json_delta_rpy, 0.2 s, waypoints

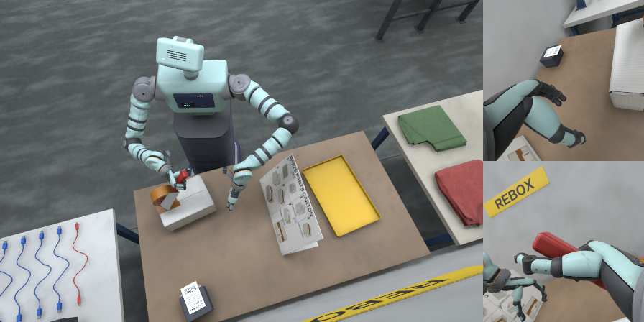R 510 2 315, 10 96 -25, 98 -5 21, 11, tips 72 9 85, 16 31 60, 3 34 58. L 547 175 199, -16 -11 -98, -96 26 13, 60, tips 13 -3 104, 17 -76 106, 4 -75 105. Base. Camera 957 247 1480, -43 -2 -90, 1 100 -2

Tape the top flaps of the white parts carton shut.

{"right": {"position": {"x": -9.5, "y": 21.0, "z": -8.2}, "rotation": {"roll": 1.4, "pitch": 0.6, "yaw": 0.0}, "thumb": {"thumb_x": 0.0, "thumb_y": 2.8, "thumb_z": 0.2}, "index": {"index_x": 1.8, "index_y": 4.0, "index_z": -8.1}, "middle": {"middle_x": 0.8, "middle_y": 1.9, "middle_z": -3.7}}, "left": {"position": {"x": 0.4, "y": 0.2, "z": -0.1}, "rotation": {"roll": -0.1, "pitch": -0.1, "yaw": 0.0}, "thumb": {"thumb_x": 0.1, "thumb_y": 0.1, "thumb_z": -0.4}, "index": {"index_x": 0.0, "index_y": 0.1, "index_z": -0.5}, "middle": {"middle_x": 0.0, "middle_y": -0.1, "middle_z": -0.1}}}
